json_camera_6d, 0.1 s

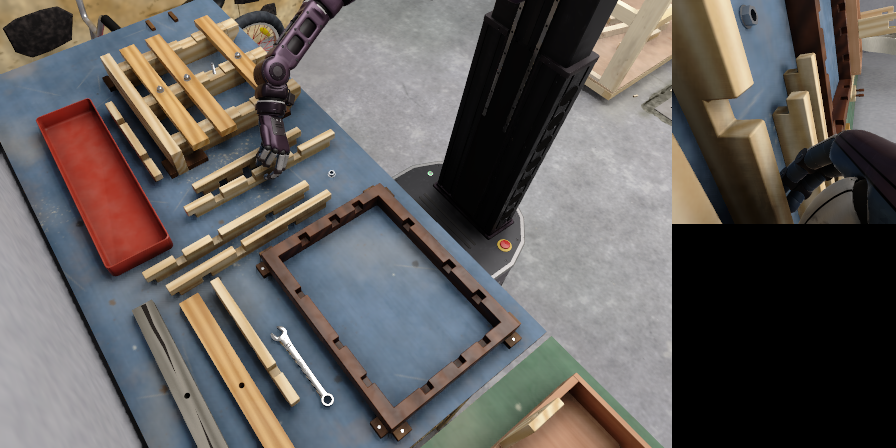R -157 -122 1092, -49 73 47, 59 68 -44, 30, tips 13 18 104, 20 61 105, 5 61 105, -8 34 56, -18 33 50. Base. Camera 875, 1 -55 -84
{"arm": {"position": [-0.157, -0.122, 1.092], "rotation": [0.638, -0.059, 0.767, 0.590, 0.677, -0.439], "gripper": 0.030, "thumb": [0.013, 0.018, 0.104], "index": [0.020, 0.061, 0.105], "middle": [0.005, 0.061, 0.105], "ring": [-0.008, 0.034, 0.056], "little": [-0.018, 0.033, 0.050]}, "base": [0.000, 0.000, 0.000]}

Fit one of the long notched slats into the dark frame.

{"arm": {"position": [-0.157, -0.122, 1.092], "rotation": [0.639, -0.058, 0.767, 0.590, 0.678, -0.439], "gripper": 0.025, "thumb": [0.013, 0.023, 0.104], "index": [0.020, 0.057, 0.105], "middle": [0.005, 0.056, 0.105], "ring": [-0.008, 0.034, 0.056], "little": [-0.018, 0.032, 0.050]}, "base": [0.000, 0.000, 0.000]}
